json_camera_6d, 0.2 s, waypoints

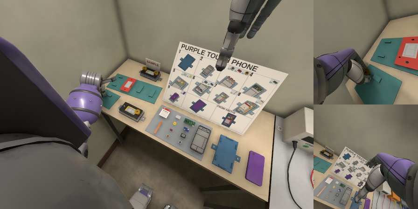R 134 -109 243, 0 56 83, 50 -72 48, 96, tips 15 -12 123, 21 106 124, 4 106 125, -13 107 122. L -297 -69 743, 0 55 83, 51 72 -48, 11, tips 15 -29 124, 15 -66 125, 6 -43 72, -10 -40 64. Base. Head 30 56. Camera 600, 0 -56 -83
{"right": {"position": [0.134, -0.109, 0.243], "rotation": [-0.867, -0.414, 0.279, 0.499, -0.720, 0.482], "gripper": 0.096, "thumb": [0.015, -0.012, 0.123], "index": [0.021, 0.106, 0.124], "middle": [0.004, 0.106, 0.125], "ring": [-0.013, 0.107, 0.122]}, "left": {"position": [-0.297, -0.069, 0.743], "rotation": [0.862, -0.421, 0.281, 0.507, 0.719, -0.476], "gripper": 0.011, "thumb": [0.015, -0.029, 0.124], "index": [0.015, -0.066, 0.125], "middle": [0.006, -0.043, 0.072], "ring": [-0.010, -0.040, 0.064]}, "base": [0.000, 0.000, 0.000], "head": [0.522, 0.982]}

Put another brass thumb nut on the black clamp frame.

{"right": {"position": [0.134, -0.109, 0.243], "rotation": [-0.867, -0.414, 0.279, 0.499, -0.720, 0.482], "gripper": 0.096, "thumb": [0.015, -0.012, 0.123], "index": [0.021, 0.106, 0.124], "middle": [0.004, 0.106, 0.125], "ring": [-0.013, 0.107, 0.122]}, "left": {"position": [-0.297, -0.070, 0.742], "rotation": [0.862, -0.421, 0.281, 0.507, 0.719, -0.476], "gripper": 0.000, "thumb": [0.016, -0.040, 0.121], "index": [0.017, -0.055, 0.122], "middle": [0.006, -0.043, 0.069], "ring": [-0.010, -0.040, 0.061]}, "base": [0.000, 0.000, 0.000], "head": [0.522, 0.980]}
